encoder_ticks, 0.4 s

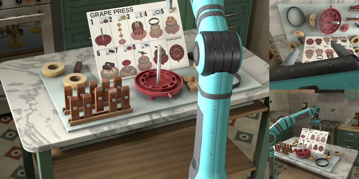R joints 30 0 76 0 104 -30, 549 -286 325, -1 0 -100, 0 100 0, 110. Camera -651 797 914, 69 -50 -52, -58 -81 1
2394,2047,2914,2047,3234,1702,110

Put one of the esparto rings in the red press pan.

2438,2135,2865,1999,3254,1647,110
